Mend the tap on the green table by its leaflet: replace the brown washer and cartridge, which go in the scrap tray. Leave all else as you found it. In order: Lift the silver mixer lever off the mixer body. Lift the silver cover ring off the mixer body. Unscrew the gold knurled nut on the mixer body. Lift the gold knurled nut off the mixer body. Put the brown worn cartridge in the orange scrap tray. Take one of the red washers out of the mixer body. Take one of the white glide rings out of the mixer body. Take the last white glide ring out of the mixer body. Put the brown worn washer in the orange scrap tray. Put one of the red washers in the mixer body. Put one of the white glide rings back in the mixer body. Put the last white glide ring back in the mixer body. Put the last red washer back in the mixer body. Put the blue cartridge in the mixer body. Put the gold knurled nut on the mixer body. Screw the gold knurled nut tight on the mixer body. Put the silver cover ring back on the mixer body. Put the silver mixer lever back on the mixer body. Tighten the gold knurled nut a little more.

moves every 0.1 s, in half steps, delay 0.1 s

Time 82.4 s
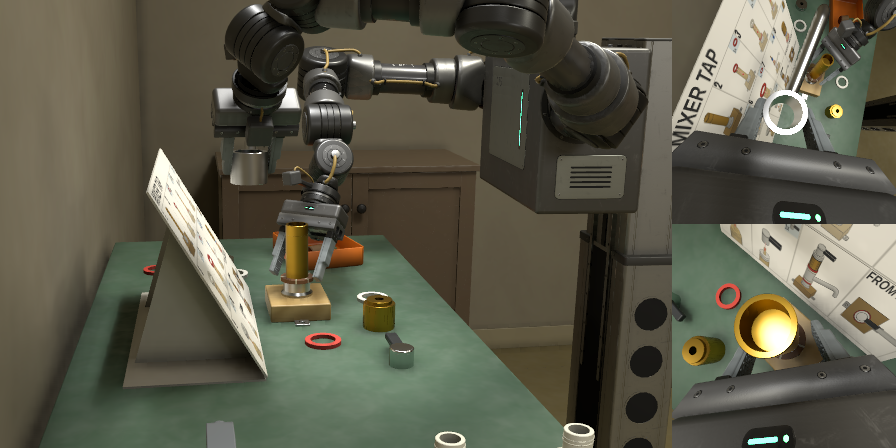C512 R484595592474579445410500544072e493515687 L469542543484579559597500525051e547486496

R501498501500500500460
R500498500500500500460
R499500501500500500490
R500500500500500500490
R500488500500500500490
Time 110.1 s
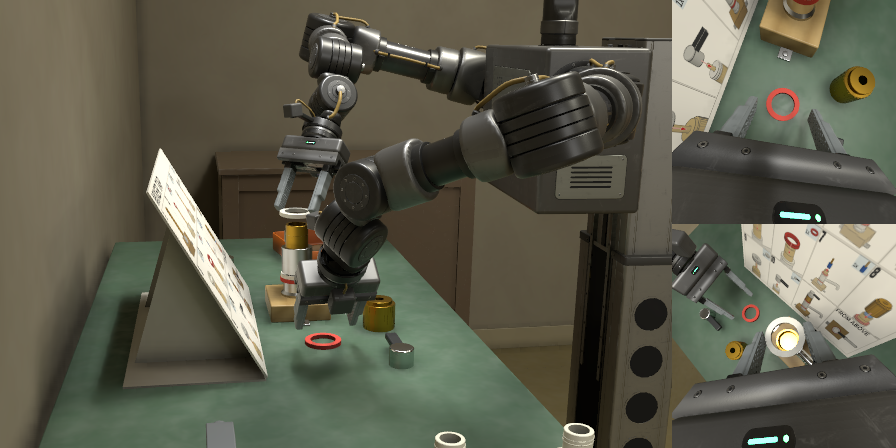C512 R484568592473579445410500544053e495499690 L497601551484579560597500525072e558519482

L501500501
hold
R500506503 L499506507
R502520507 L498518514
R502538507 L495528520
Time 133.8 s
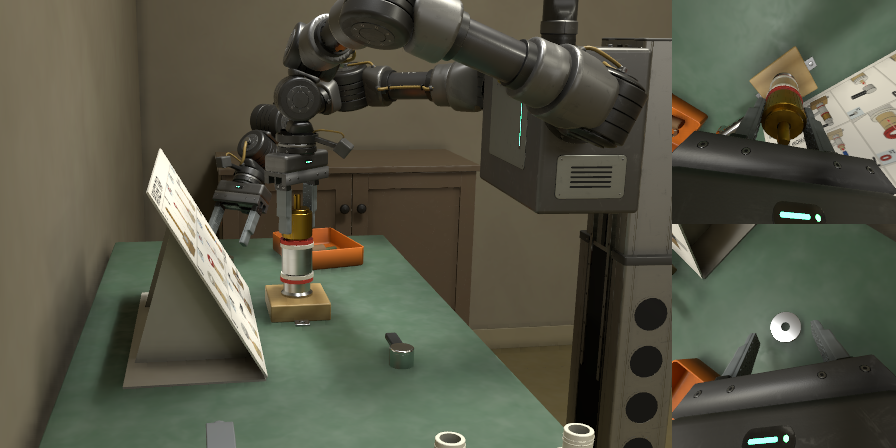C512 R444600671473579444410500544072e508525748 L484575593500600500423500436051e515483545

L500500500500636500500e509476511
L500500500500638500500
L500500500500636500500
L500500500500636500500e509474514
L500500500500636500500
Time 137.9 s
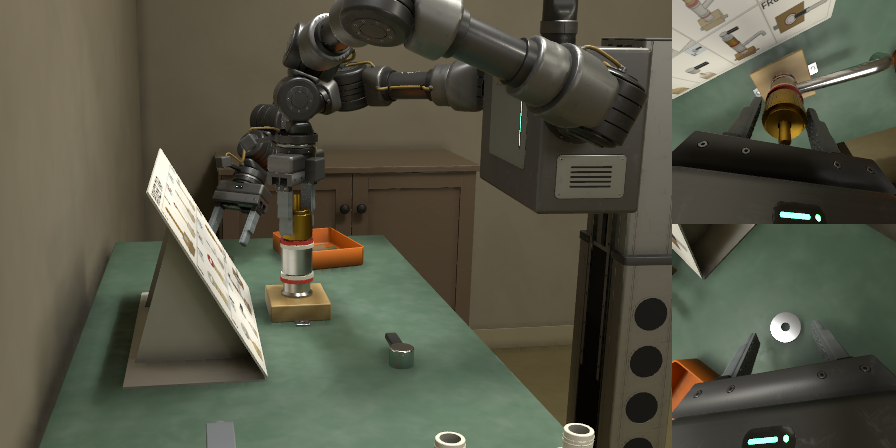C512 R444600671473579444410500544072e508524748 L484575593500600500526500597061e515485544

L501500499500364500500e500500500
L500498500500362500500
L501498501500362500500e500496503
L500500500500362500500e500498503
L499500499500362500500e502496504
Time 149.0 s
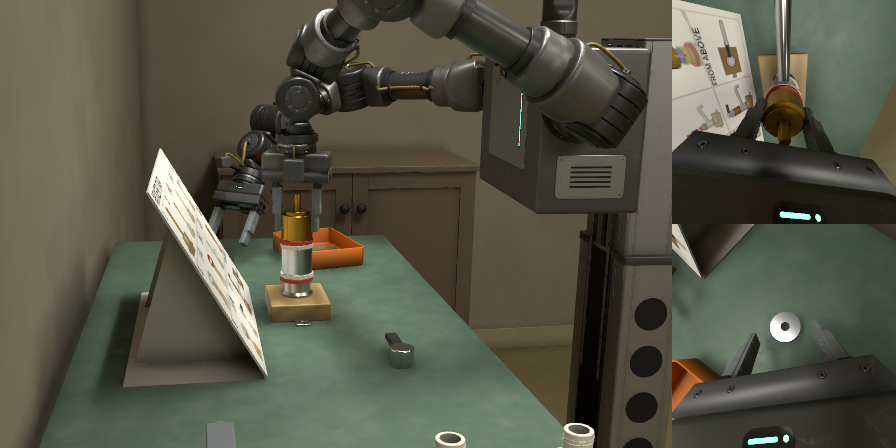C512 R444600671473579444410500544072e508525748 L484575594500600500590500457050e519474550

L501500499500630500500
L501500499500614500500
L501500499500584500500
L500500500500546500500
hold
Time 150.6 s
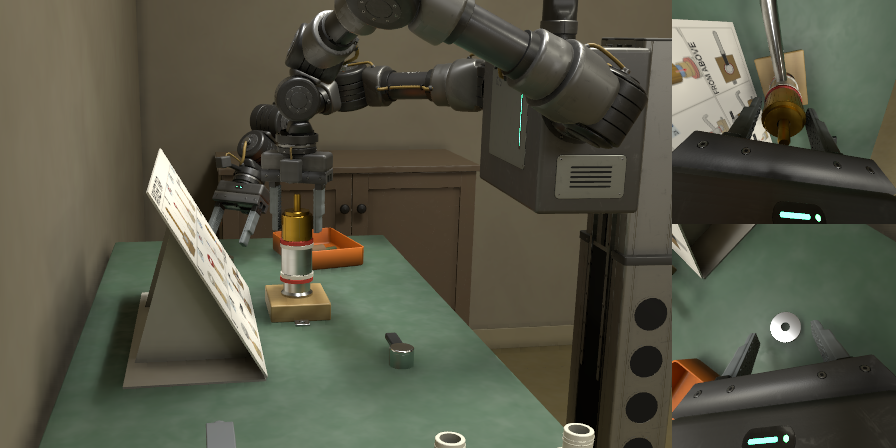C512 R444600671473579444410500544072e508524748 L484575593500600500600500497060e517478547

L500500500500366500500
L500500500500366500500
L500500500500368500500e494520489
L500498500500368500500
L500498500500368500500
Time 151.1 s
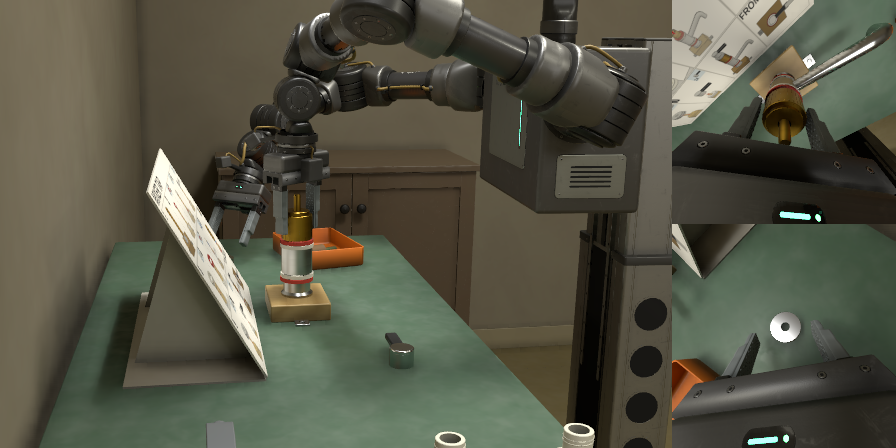C512 R444601671473579444410500544072e508525748 L484575593500600500542500591060e515484544

L500500500500366500500e495516493
L500500500500368500500e500500500
L500500500500368500500
L501498501500366500500e500496503
L503500500500366500500e500498503
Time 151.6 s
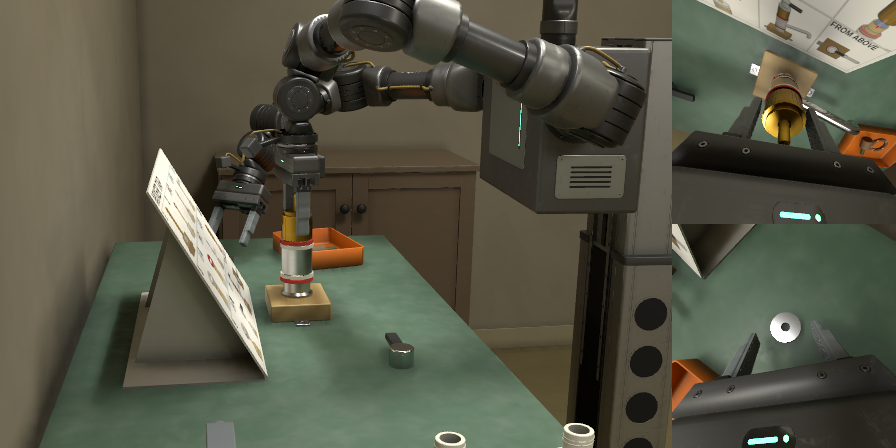C512 R444600671473579444410500544072e508524748 L484575593500600500448500586060e514486543

L501500499500370500500
L501500499500382500500e500498503
L500500500500400500500e502494504
L500498500500438500500
L501500501500472500500
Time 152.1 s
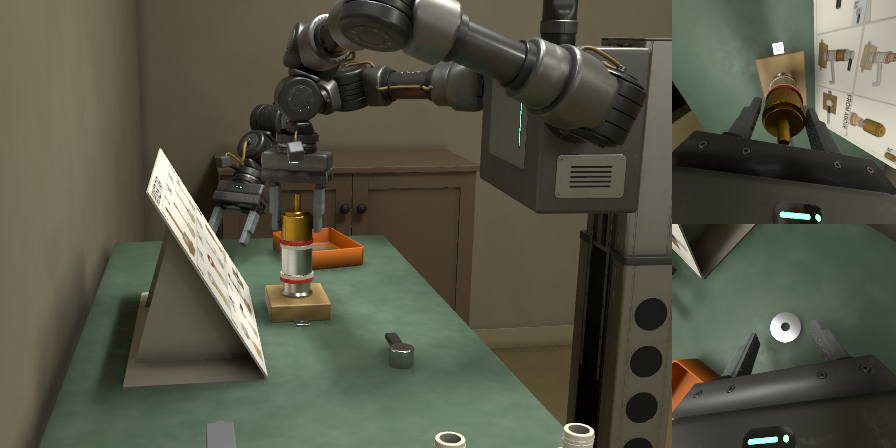C512 R444600671473579444410500544072e508525748 L484575593500600500400500509060e515485544

hold
hold
hold
R497512492 L501500499500512500479
R492524485 L501500499500528500500
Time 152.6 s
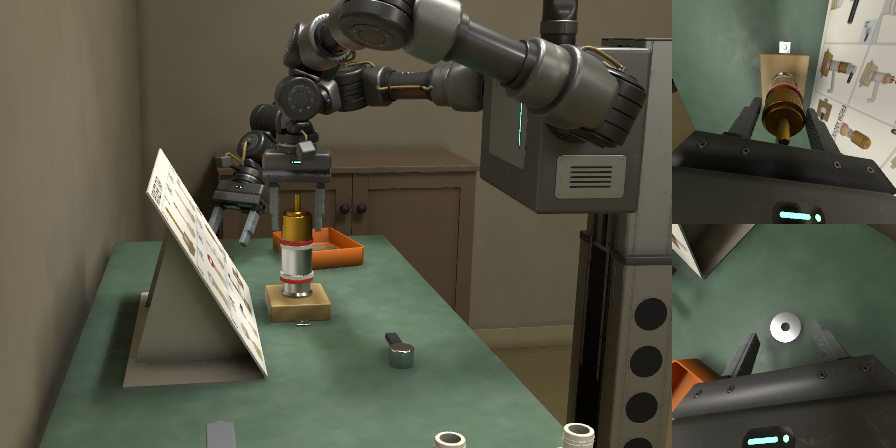C512 R444601671473579444410500544072e508525748 L484575593500600500400500504060e515485544

R489534476 L500500500500566500500
R488532478 L499500499500602500500e506480511
R491526481 L500500500500626500500
R495518487 L500500500500632500500
L500500500500632500500
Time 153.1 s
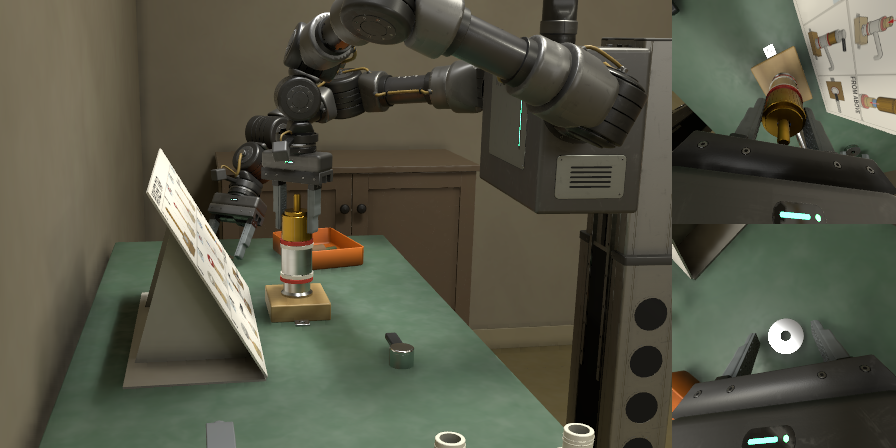C512 R442607666473579444410500544072e505529743 L484575593500600500424500565051e516481545

R500504497 L501500499500632500500e509474517
L501500499500632500500
R500500500 L501500499500632500500
L501500499500632500500
L501500499500634500500
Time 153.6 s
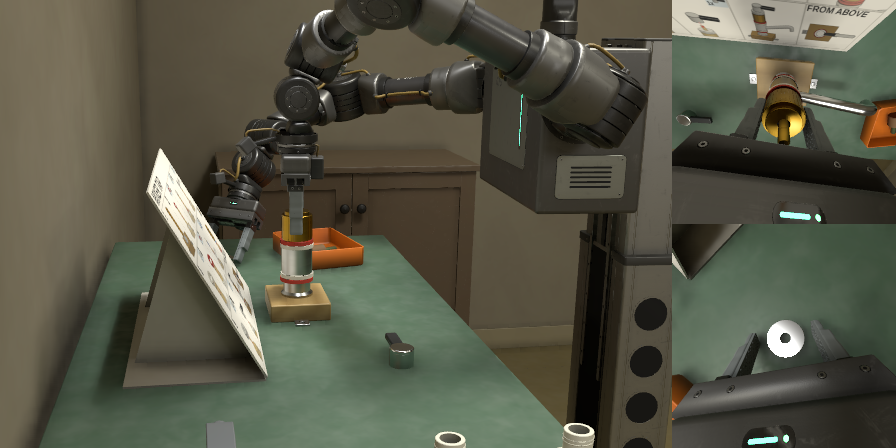C512 R442608666473579444410500544072e505530742 L484575594500600500520500598050e518476549

L501500499500632500500e505490507
L501500499500632500500
L501500499501632501500e500500497
L501500499501632501500
L500500500501620499500e500500494
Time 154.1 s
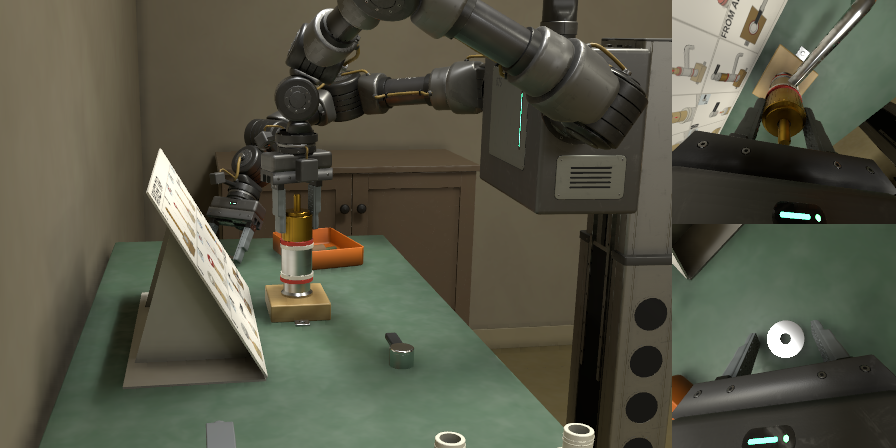C512 R442608666473579444410500544072e505529742 L484575593500600500595500531050e519474550

L500500500500602500500e498504496
L500500500500566500500
L501500499500532500500
L500500500500510500500
hold
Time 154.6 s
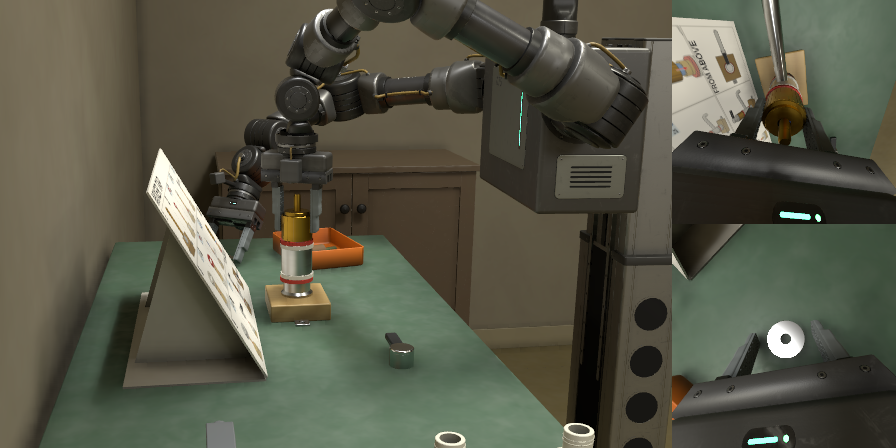C512 R442608666473579444410500544072e505529742 L484575593500600500597500475050e518475550

hold
hold
hold
R499502501
hold
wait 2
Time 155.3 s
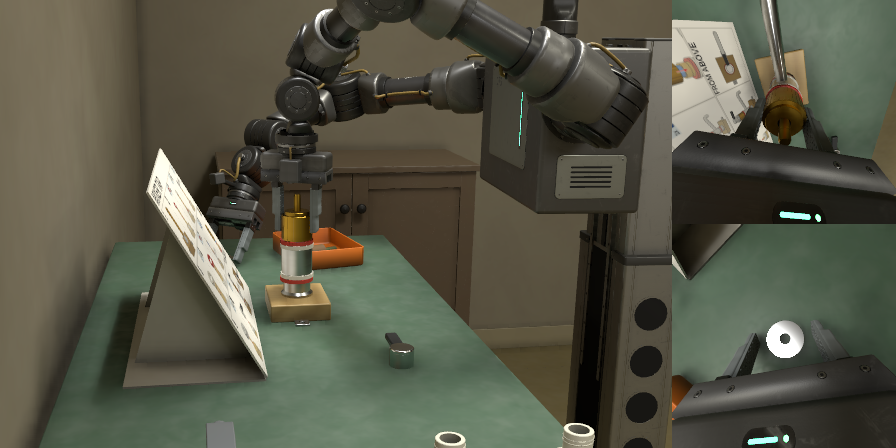C512 R441608666473579444410500544072e505530742 L484575593500600500597500475050e518475550

R500500500500500500460 L501500501500502500522
R500500500500500500460
R500500500500500500460
R501500501500500500460
R501500501500500500490
R501500501500500500490
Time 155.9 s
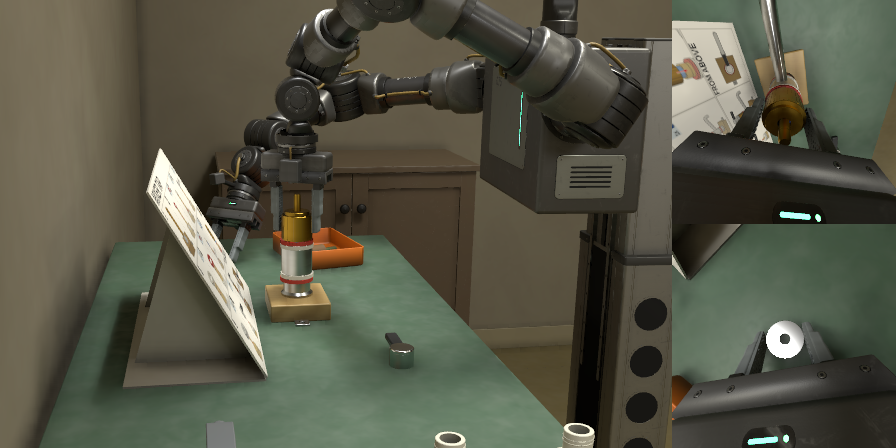C512 R441608666473579444410500544050e505530742 L484576593500600500597500474070e518475550

R500496500500500500490 L500496500
R500478500 L499474499
R501456496 L499448499
R509432484 L501418499
R520418467 L503404500
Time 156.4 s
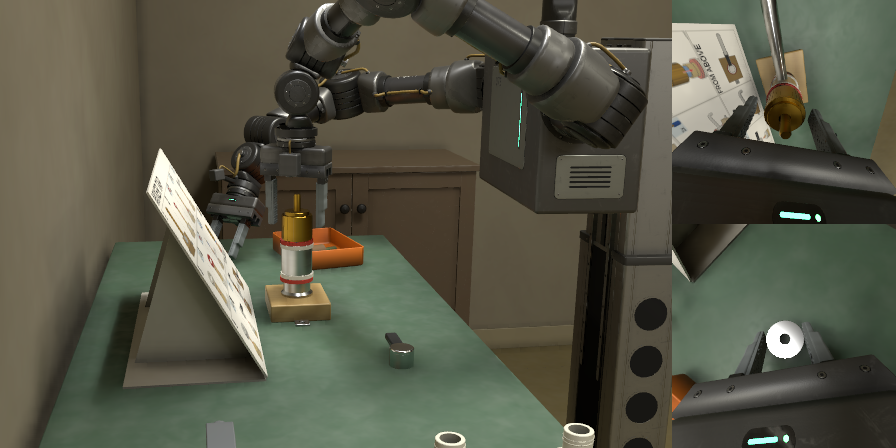C512 R442604666473579444410500544050e505526743 L484570594500600500596500474072e521470549

R529412451 L503410500501498499500
R535412438 L505434494504496498500
R538414429 L524468462508492497500
R539418425e487444472 L545496424514490497500
R542422422 L559518403520486496500
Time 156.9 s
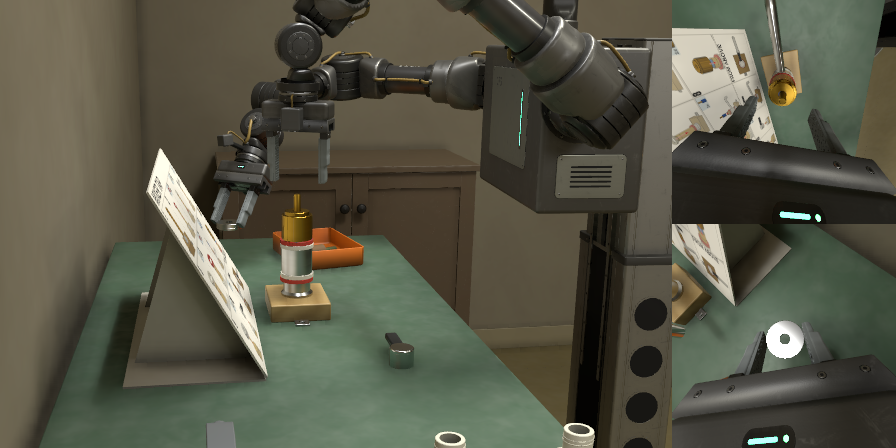C512 R450582652473578444410500544050e504515740 L488554588501600505597500478072e529463540

R546422417 L565530399522482496500
R547426416 L562538405524480495500
R546432417 L560544411525480496500
R547438416 L557550414527480497500e573586355
R547440413 L556554413527480497500
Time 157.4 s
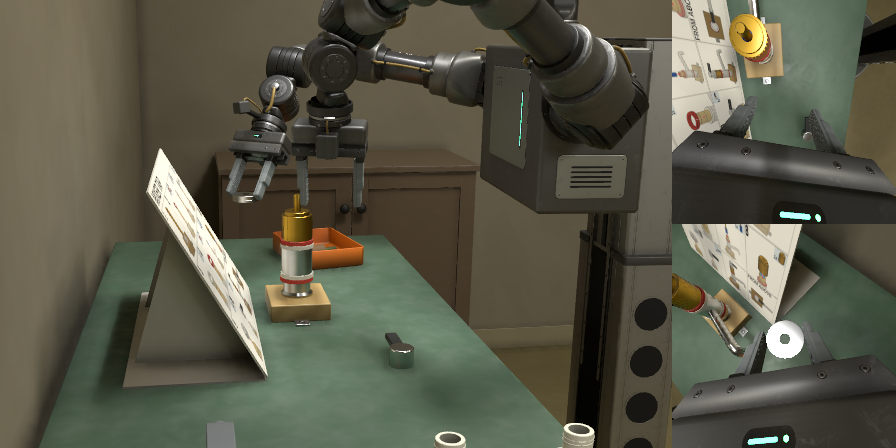C512 R459567635473579445410500544050e500504729 L501562568502597522600500491072e543476505

R551442409 L556558413527478497500e593608371
R553446407 L554562414528478499500e604614386
R553452407 L552564420527478500500e612614402
R553458407 L549566423526480502500e618614418
R555464404 L546572423524480503500e620606437
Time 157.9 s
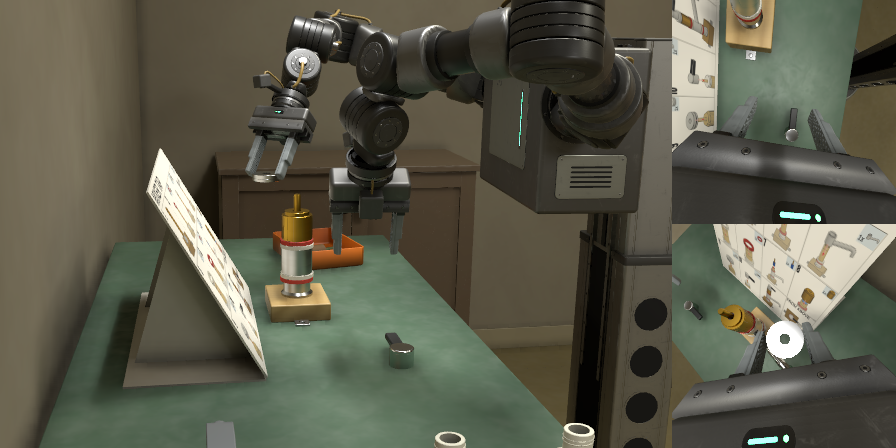C512 R471554613473579445410500544050e497493711 L514576548496590544600500509072e568502479

R554472403 L546576423524482503500e618590454
R551488409 L544574429521482503500e608574471
R543504423 L540572436519484503500e593562482
R528520452 L529558451513488504500
R511528483 L520542467509492502500
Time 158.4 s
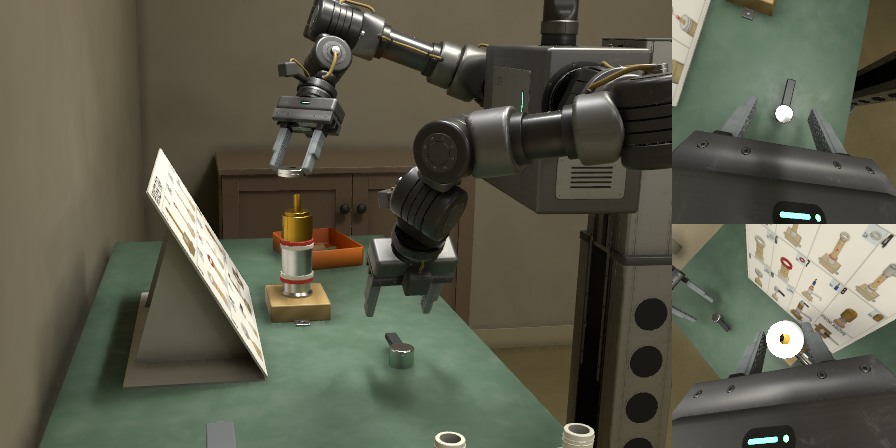C512 R483551593473579445410500544050e498489691 L524593532487581558597500523072e592519472

R500524500 L509522484
R499512504
hold
hold
hold
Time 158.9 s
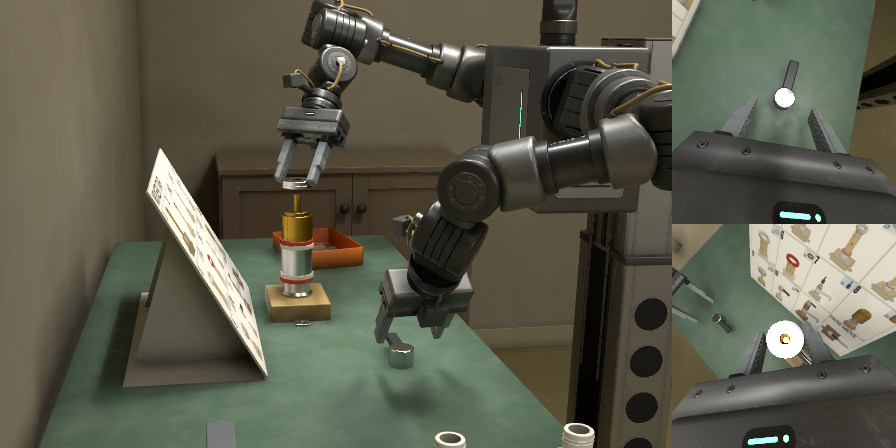C512 R484555592473579445410500544050e497492691 L526597528485579559597500525072e594520472

R500512500 L498514511
R499528501 L495530526
R499544501 L493542534
R499550501 L492544536
R500546500 L493536529
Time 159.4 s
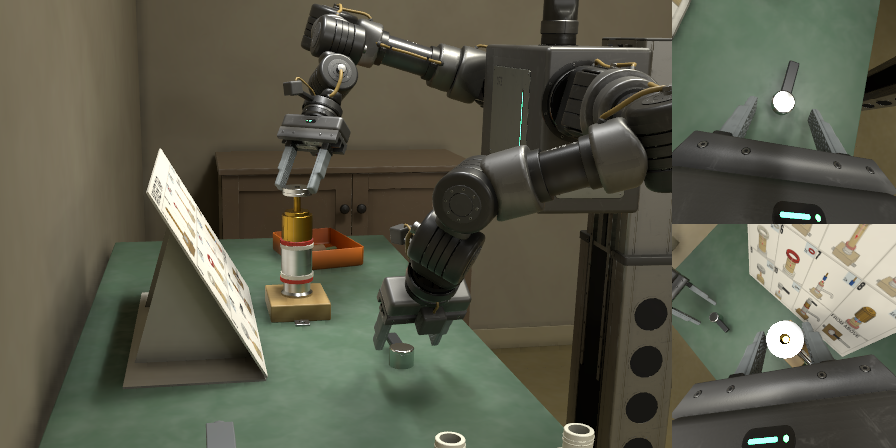C512 R484560592473579445410500544050e496496690 L525603533485579559597500525072e589521473

R500536500 L497524519
R501520501 L498510509
hold
hold
hold
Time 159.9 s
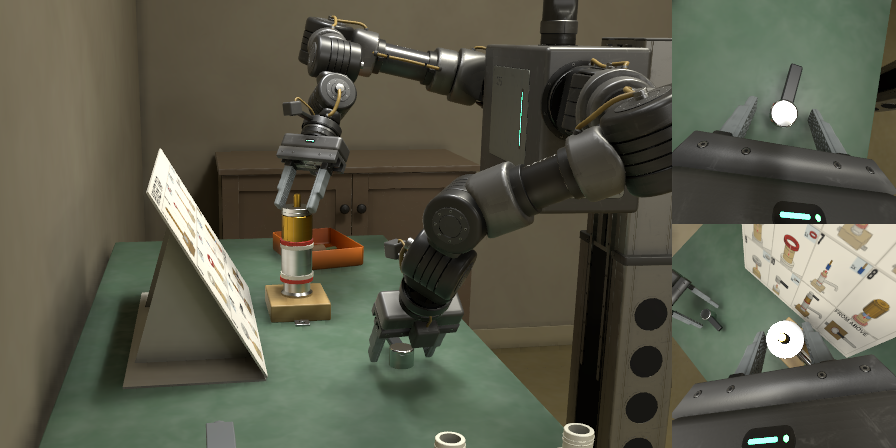C512 R484566592473579444410500544050e495500690 L524607536485579559597500525072e586521473

R500502500500500500522 L500500500500500500460
L500500500500500500460
L501500501500500500460
L500500500500500500460
L500498500500500500460
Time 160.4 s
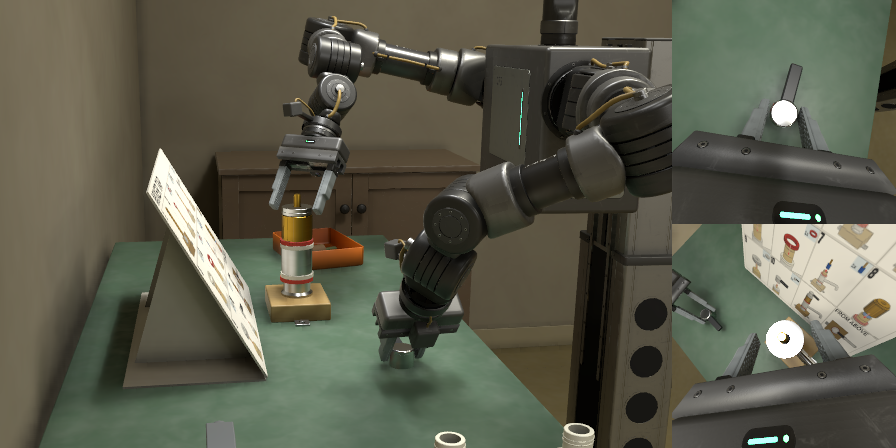C512 R484566592473579444410500544072e495500690 L524607536485579559597500525035e586521473

hold
R501498501 L500494503
R505490510 L501476501
R509482522 L497452503
R519470539e507468534 L487424518
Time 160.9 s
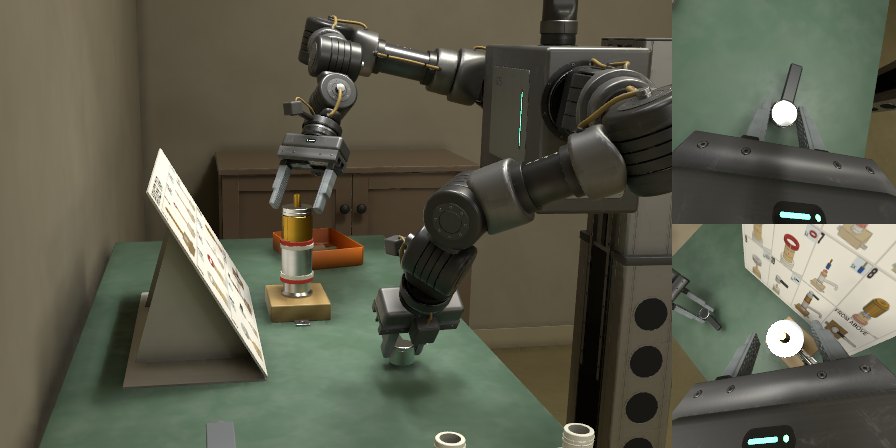C512 R484565593473579444410500544072e495499692 L524603536485579559597500525035e587521473

R525462550 L476406538
R528456555 L466396555
R525458558 L460398564
R508458565 L455402570
R489458571 L452406573
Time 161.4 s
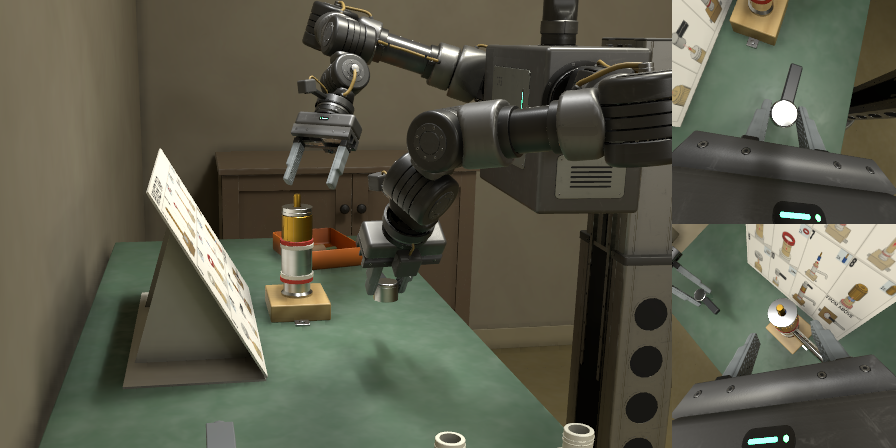C512 R489555606472578444410500544072e497491704 L516581548485579559597500525035e580514474

R478460575 L450410576
R475460575 L447414582
R475462572 L444420585
R475464569 L443424586
R476468562 L440430589e415446555
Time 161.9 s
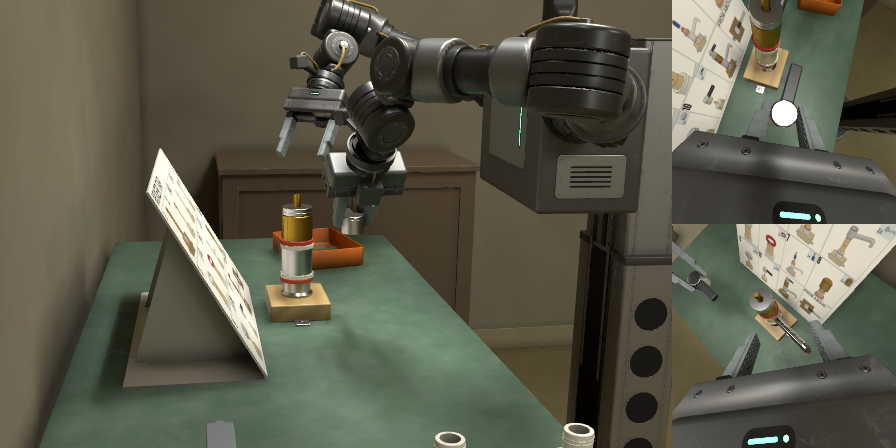C512 R484546623473578444410500544072e502488723 L504561566485579559597500525035e561502482

R480472552 L439436593e415448560
R485478540 L436444596e414450570
R488484527 L435454598e415458574
R494492516 L436472593501500501500e421472574
L444492585e430486571
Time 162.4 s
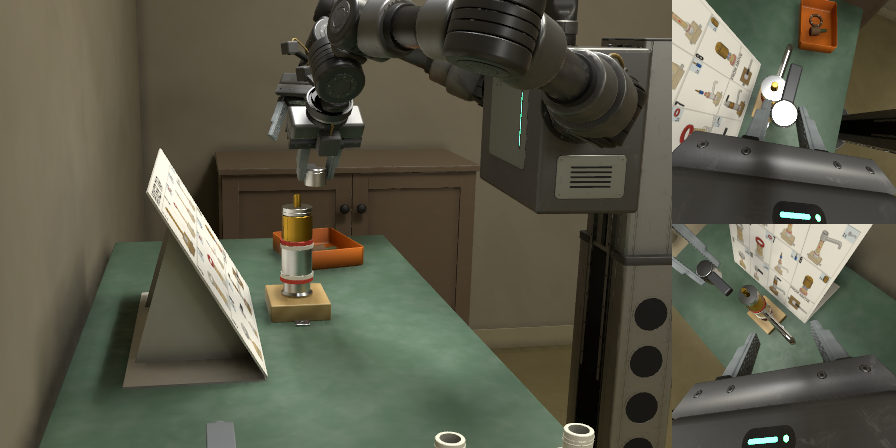C512 R480542632473579444410500544072e506487731 L489549588485579559597500525035e540491499

L464516554e452502546
L483530525
L497526503
hold
hold
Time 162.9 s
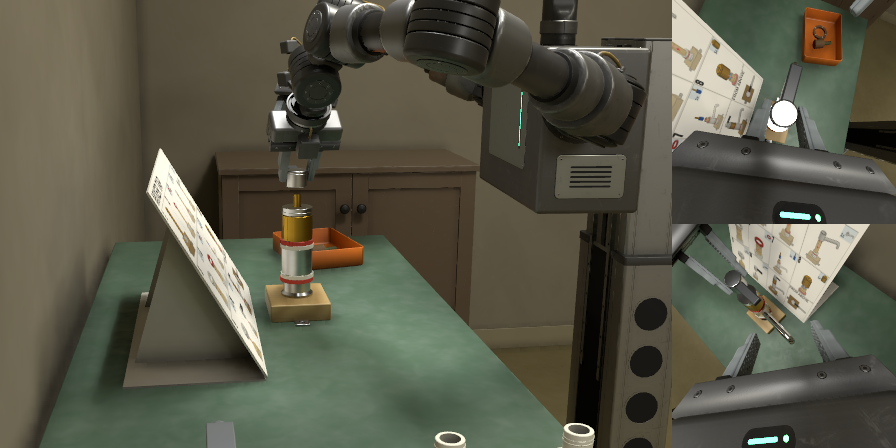C512 R480542632473579445410500544072e506487731 L484553595485579560597500525035e534493504

hold
hold
hold
L500510497
L500522497
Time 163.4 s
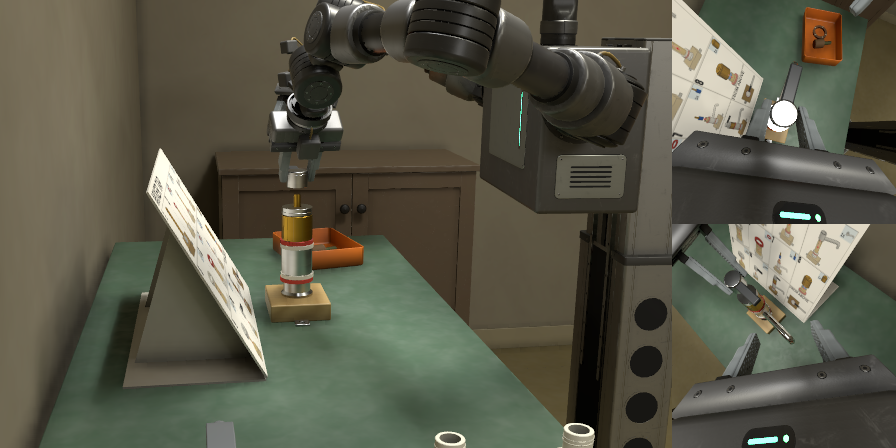C512 R480542632473579445410500544072e506487731 L484554595485579560597500525035e534493504

L501534499
L500536500
L500532500
L500526500
L500514500
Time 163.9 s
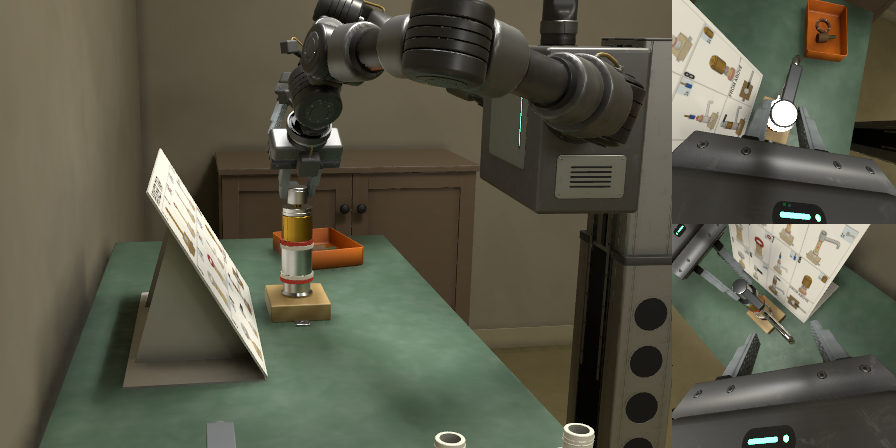C512 R480542632473579445410500544072e506487731 L484561595485579560597500525035e532498504

hold
hold
R500500500 L500500500500500500537
hold
hold
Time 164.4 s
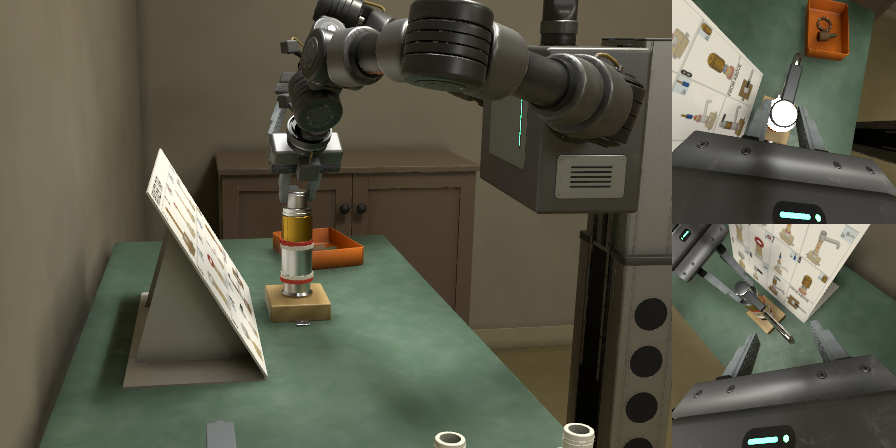C512 R480542632473579445410500544072e506487731 L484562595485579560597500525056e532498504

hold
hold
hold
L501498496
L505490483
L508476467
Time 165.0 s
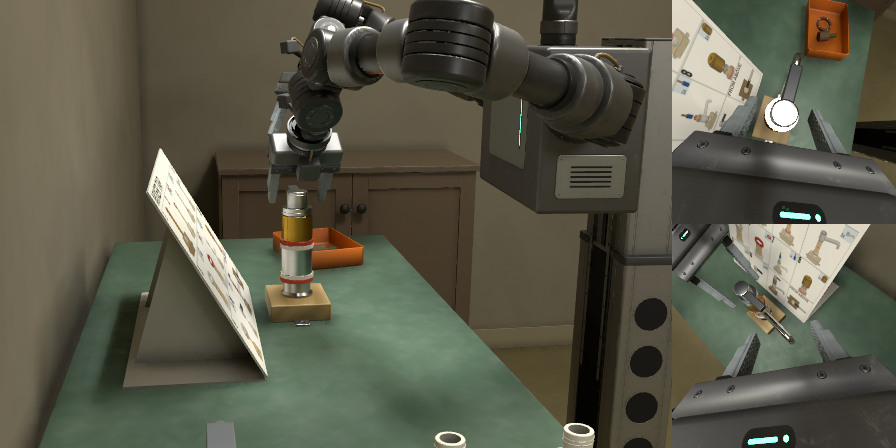C512 R480542632473579444410500544072e506487731 L484561593485579560597500525072e533498503

L515462448
L520454434
L533462419
L547476413e579494440
L557492411
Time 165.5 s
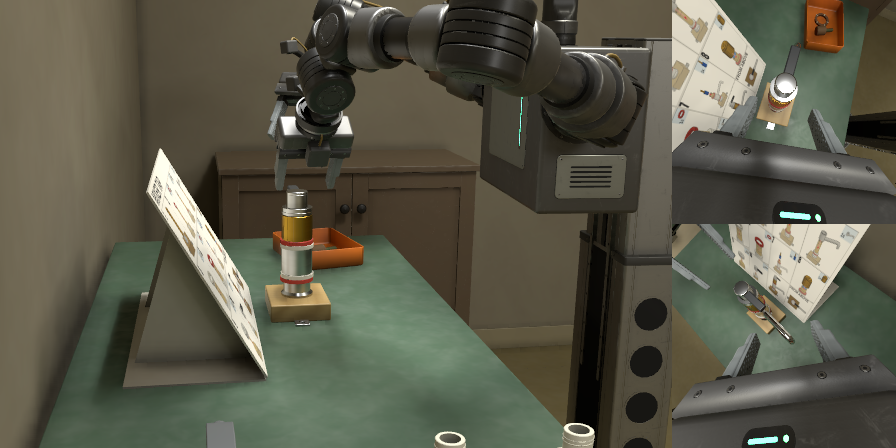C512 R480542632473579444410500544072e506487731 L491553577484579560597500525072e546496492

L560500414
L559504418
L553506427
L543504444
L529504462
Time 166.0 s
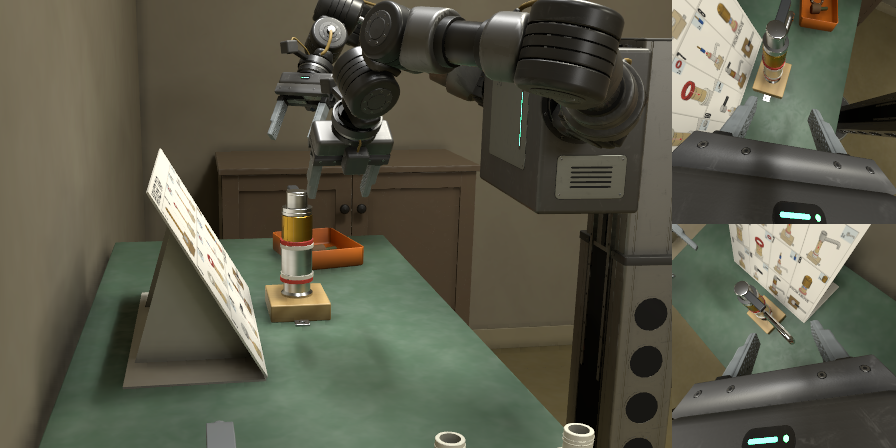C512 R480542632473579444410500544072e506487731 L504554560484578560597500525072e565500481

L516502479
hold
hold
hold
R501504487500492500468 L495504517504492501500
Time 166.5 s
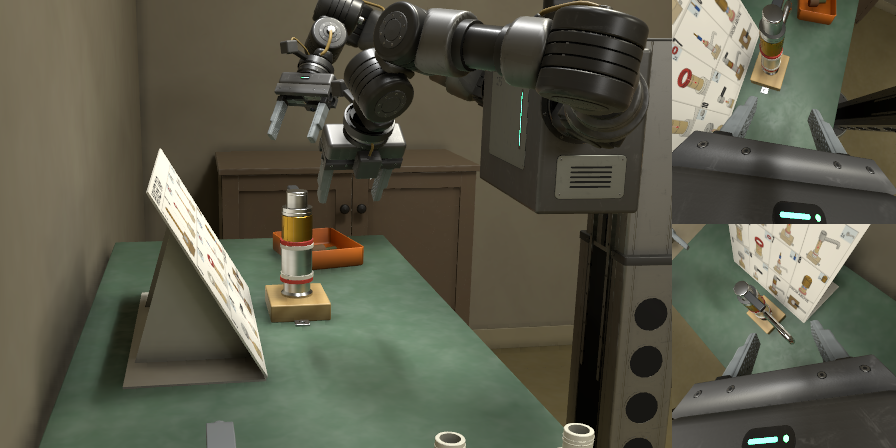C512 R480542632473579445410500544072e506487731 L505554558485579560597500525072e568501480

R499508475500484500500 L490512537509484502500
R500512462500474500500 L485518554513474504500
R499514456500468500500e485510470 L481522562514468505500e487514502
R502516453500462500500 L480522563517464508500
R501516455500460500500 L480522563519462509500
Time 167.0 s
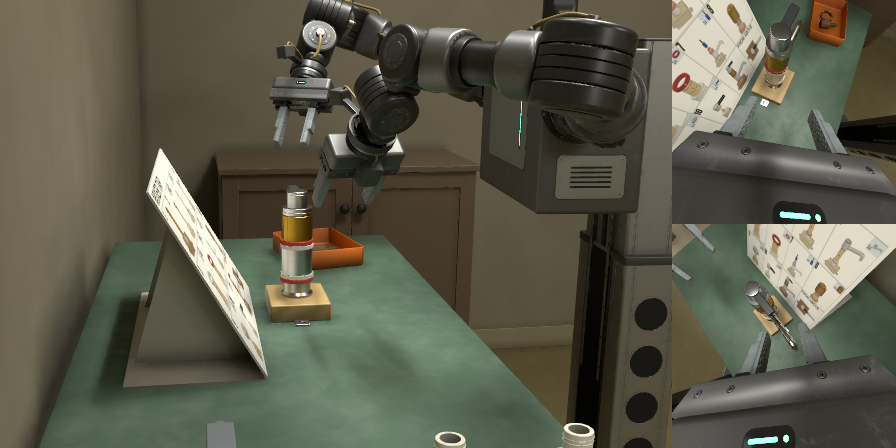C512 R480544623485579440403500525040e503490726 L502558569470572562590500543072e565504480

R504518457500460500500 L480522560517462511500
R504520457500462500500 L477522558517462511500
R505524459500462500500 L470528557516462512500
R504526460500464500500 L464532557515464511500
R506530464500470500500 L457540553510472509500
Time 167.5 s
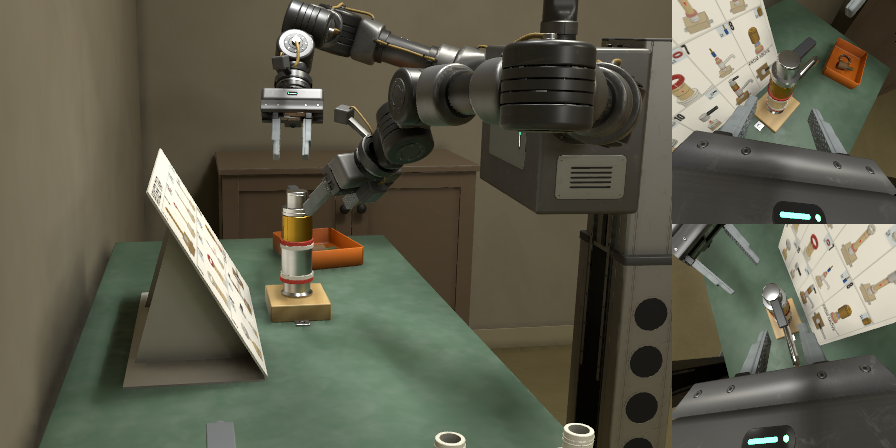C512 R481549613504579439400500493040e499493716 L495564583446561558573500568072e554510484

R506534470500480500500 L450544549506484505500
R507540469500488500500 L450546546502492504500e435532544
R508546464 L454542542e441528541
R506540470 L467532530e462522530
R505528477 L480520519e477514519
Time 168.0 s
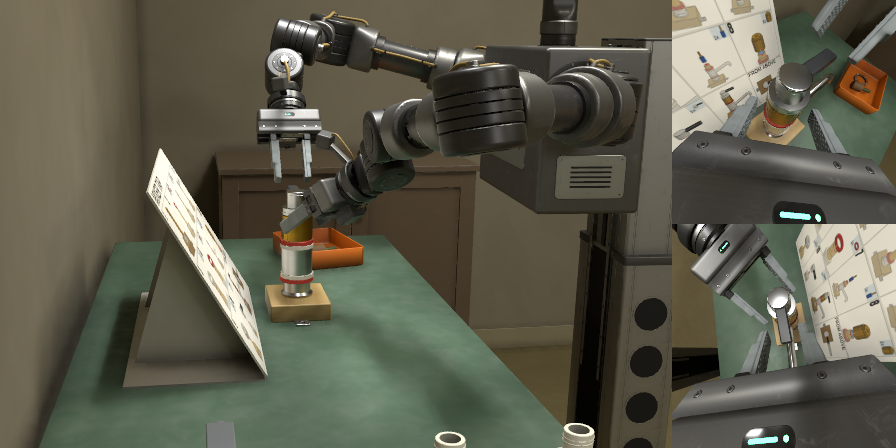C512 R483559606511579440401500483040e496499708 L485574593440558555567500574072e539517494

L490508507
R501502496 L497502506
R501500501
hold
hold
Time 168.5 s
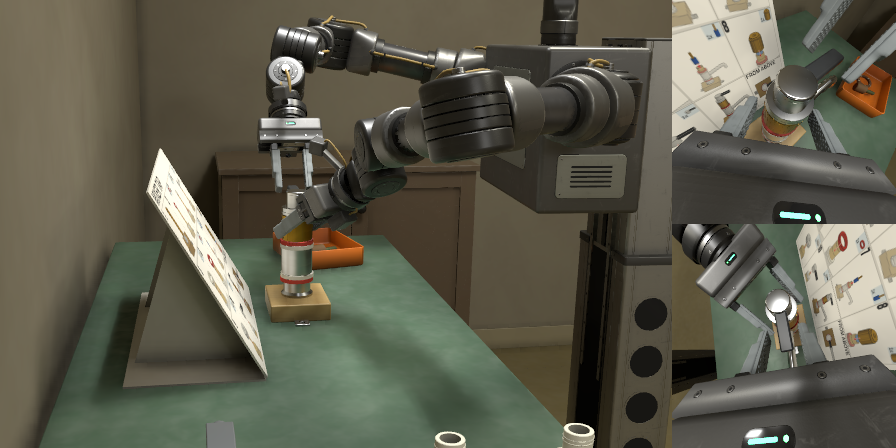C512 R483560604510579440401500483040e495500706 L483575595440558555567500574072e538518495

R500500500500500500479 L501500499500500500467
hold
hold
hold
hold
hold
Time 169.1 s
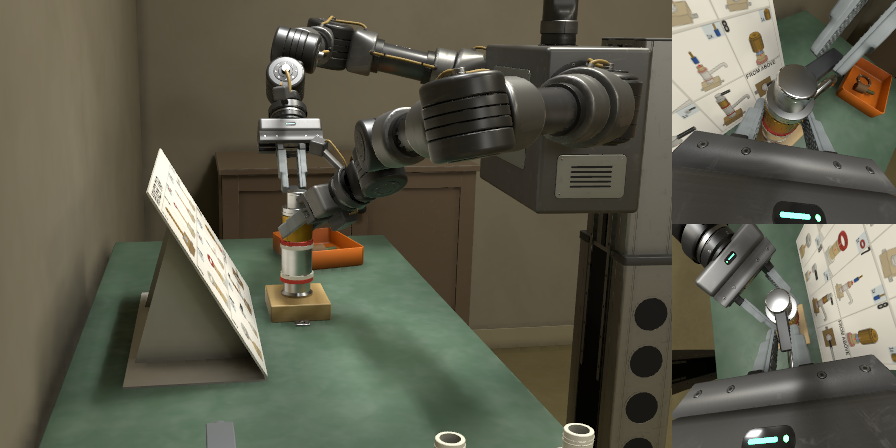C512 R483560604510579440401500483019e495500706 L483575594440558555567500574050e538518495

L500500500500508500500
L500500500500522500500
L500500500500534500500
L501498501500540500500
L501498501500540500500
L501498501500540500500
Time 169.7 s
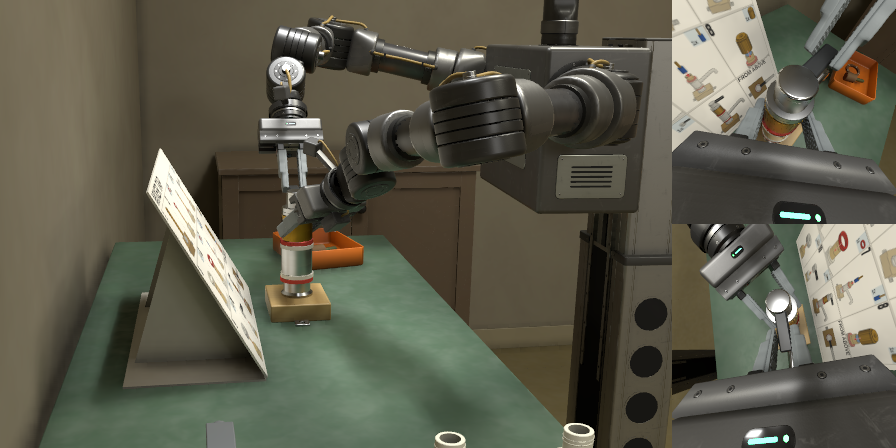C512 R483560604510579440401500483019e495500706 L484575595453558567582500558050e541519492

L501498501500540500500
L501500501500542500500
L501500501500542500500
L501498501500542500500
L501498501500542500500e474482522
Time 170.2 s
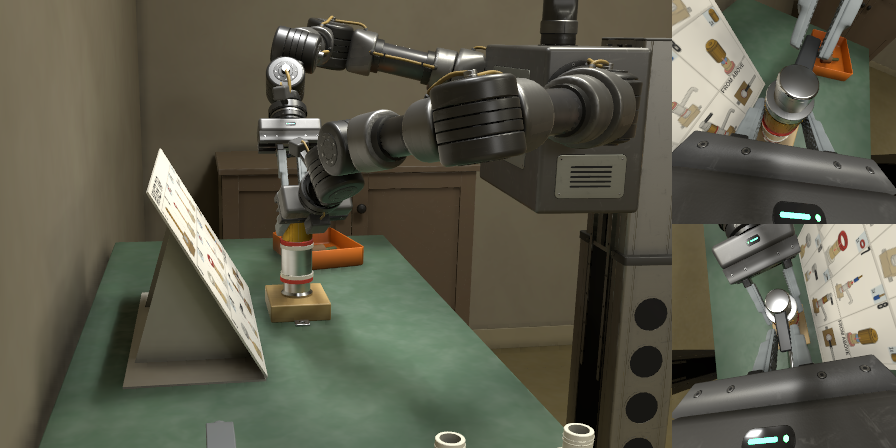C512 R483560604510579440401500483019e495500706 L484575595476558578596500529050e539518494

L501498501500542500500
L502498504500542500500
L502500504500540500500
L502500504500544500500
L503500506500544500500
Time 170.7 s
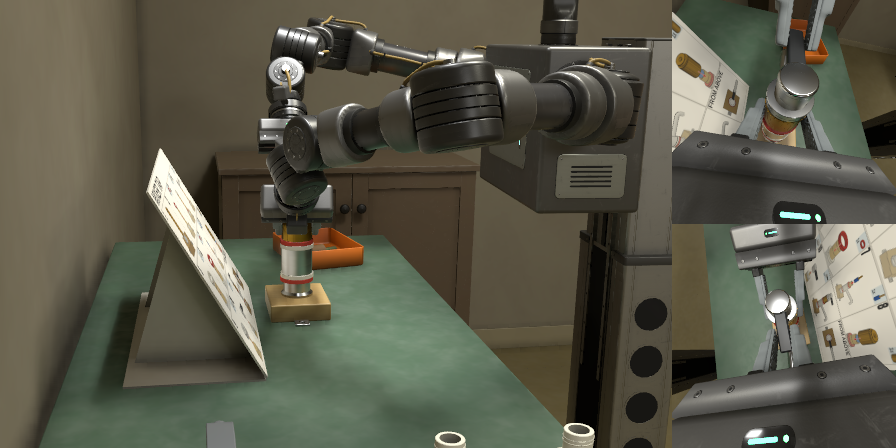C512 R483560604510579440401500483019e495500706 L484575594502558582600500498049e533515500

L502498504500536500500
L502498504500524500500
hold
hold
hold
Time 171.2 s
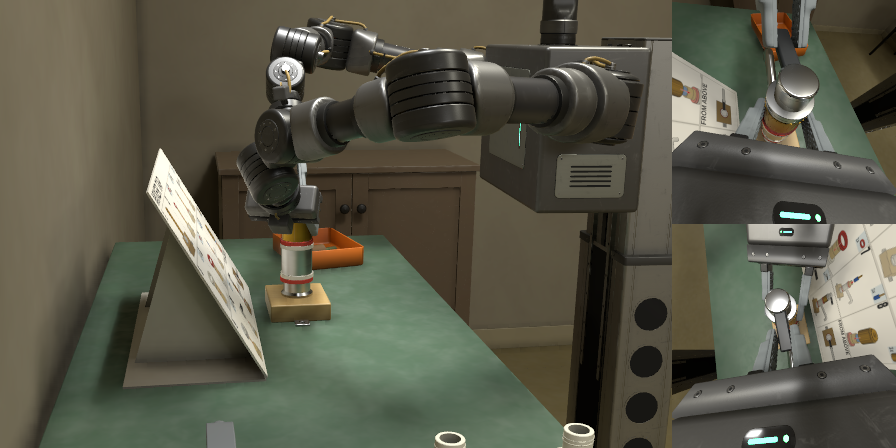C512 R483560604510579440401500483019e495500706 L485575595517557580598500480050e528513505

R500500500500500500540 L501498501500504500522
R500500500500500500540
R500500500500500500540
R500498500500500500536
hold
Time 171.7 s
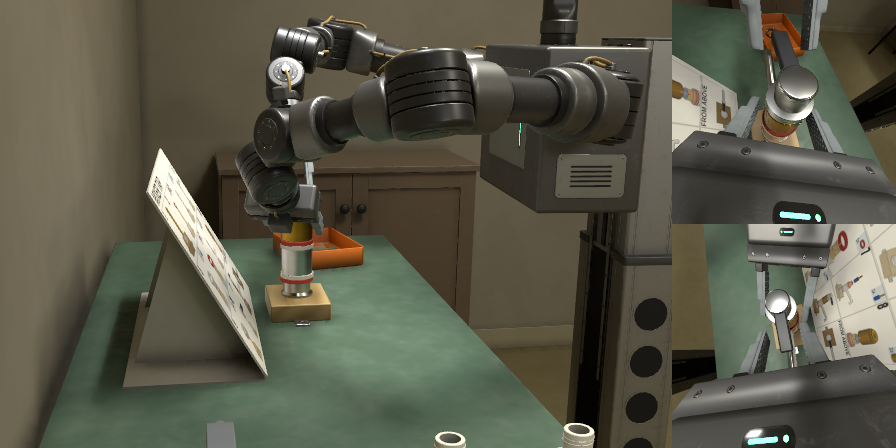C512 R483560604510579440401500483057e495500706 L485575595518557580598500479072e528513506

hold
R500498503 L500498497
R499486513 L496486480
R497470524 L493472461
R495446538 L486456438500498500500
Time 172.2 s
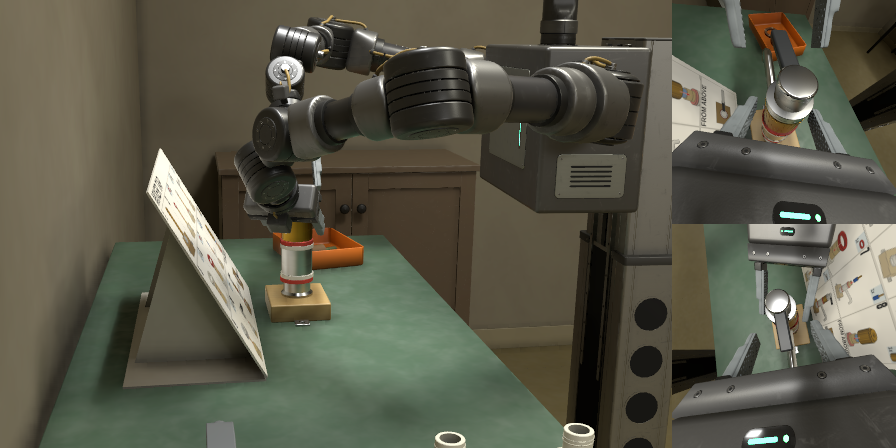C512 R482558606510579440401500483072e496498708 L484573592518557580598500478072e529511504

R494432551 L487446426499496501500
R493428556 L502444423493486502500
R492432553 L524448430489474503500
R495448541 L544458443486466501500
R497462527500500500500 L556462448486464501500
